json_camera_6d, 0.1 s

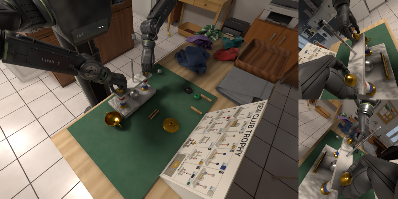R -137 -48 637, -4 61 79, 87 -37 33, 23, tips 13 15 104, 13 64 105, 5 37 62, -9 33 55, -18 33 49. L -24 -150 718, -4 60 80, 9 -80 60, 22, tips 13 -15 105, 13 -63 106, 6 -36 62, -9 -34 54, -18 -34 49. Base. Camera 657, 3 -61 -79
{"right": {"position": [-0.137, -0.048, 0.637], "rotation": [-0.498, -0.701, 0.510, 0.866, -0.373, 0.333], "gripper": 0.023, "thumb": [0.013, 0.015, 0.104], "index": [0.013, 0.064, 0.105], "middle": [0.005, 0.037, 0.062], "ring": [-0.009, 0.033, 0.055], "little": [-0.018, 0.033, 0.049]}, "left": {"position": [-0.024, -0.150, 0.718], "rotation": [-0.996, -0.090, 0.023, 0.086, -0.795, 0.600], "gripper": 0.022, "thumb": [0.013, -0.015, 0.105], "index": [0.013, -0.063, 0.106], "middle": [0.006, -0.036, 0.062], "ring": [-0.009, -0.034, 0.054], "little": [-0.018, -0.034, 0.049]}, "base": [0.000, 0.000, 0.000]}

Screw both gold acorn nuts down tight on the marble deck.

{"right": {"position": [-0.136, -0.048, 0.637], "rotation": [-0.742, -0.547, 0.389, 0.670, -0.573, 0.472], "gripper": 0.023, "thumb": [0.013, 0.016, 0.104], "index": [0.013, 0.064, 0.105], "middle": [0.005, 0.037, 0.063], "ring": [-0.009, 0.034, 0.056], "little": [-0.018, 0.033, 0.050]}, "left": {"position": [-0.022, -0.149, 0.717], "rotation": [-0.971, 0.169, -0.167, -0.235, -0.776, 0.585], "gripper": 0.022, "thumb": [0.013, -0.015, 0.105], "index": [0.013, -0.063, 0.106], "middle": [0.006, -0.036, 0.062], "ring": [-0.009, -0.034, 0.054], "little": [-0.018, -0.034, 0.049]}, "base": [0.000, 0.000, 0.000]}
